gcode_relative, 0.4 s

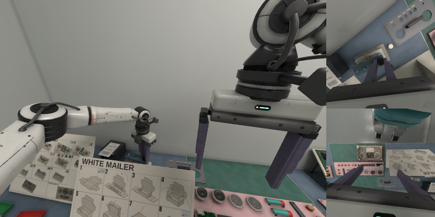R 367 -63 1179, 0 0 -100, 0 100 0, 128. L 570 259 914, 0 0 -100, -32 -95 0, 23. Base. Camera 158 28 1390, 88 28 -38, 30 -95 0

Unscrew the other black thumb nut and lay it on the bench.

T2 G91 G1 X0.0 Y0.0 Z0.0 A0.2 B0.1 C46.4 S0.0
